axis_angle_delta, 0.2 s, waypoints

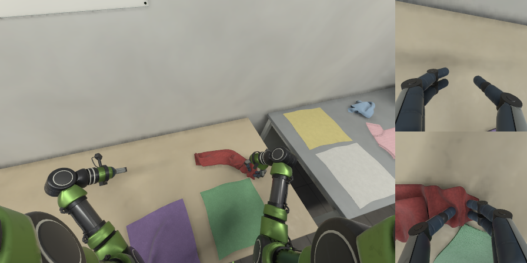R 472 -291 798, -1 -1 -100, -63 -78 1, 20, tips 0 -19 145, 12 18 147, -12 19 147. L 419 371 900, 46 0 -89, 22 -97 12, 45, tips 0 32 146, 12 -31 147, -12 -31 146. Base. Head 0 52. Camera 107 1 1599, 62 0 -78, 0 -100 0

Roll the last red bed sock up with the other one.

right position: 0.0 0.0 -0.3; rotation: -0.36 0.93 -0.02 0.3; gripper: 0.0; thumb: 0.0 2.6 -1.3; index: 0.0 -2.1 -0.9; middle: 0.0 -2.2 -0.9
left position: 0.1 0.0 0.0; gripper: 4.5; thumb: 0.0 0.0 0.0; index: 0.0 0.1 0.0; middle: 0.0 0.0 0.0
base: 0.0 0.0 0.0
head: 0.2 0.0
